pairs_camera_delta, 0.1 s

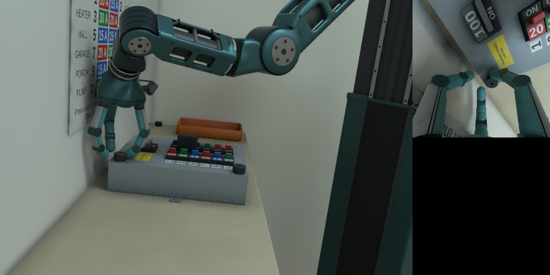R -181 23 804, -16 96 24, 45 28 -84, 35, tips 0 -25 152, 24 14 153, -21 12 152. Base. Camera 300, 10 -97 -23

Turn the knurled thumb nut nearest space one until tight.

position x=+4 y=+8 z=-34 rotation rx=-0.4 ry=-0.3 rz=+0.7 grip=-2 thumb thumb_x=+0 thumb_y=+0 thumb_z=+1 index index_x=-3 index_y=-2 index_z=+0 middle middle_x=-1 middle_y=+0 middle_z=+0 | base forward=+0 left=+0 turn_left=+0.1
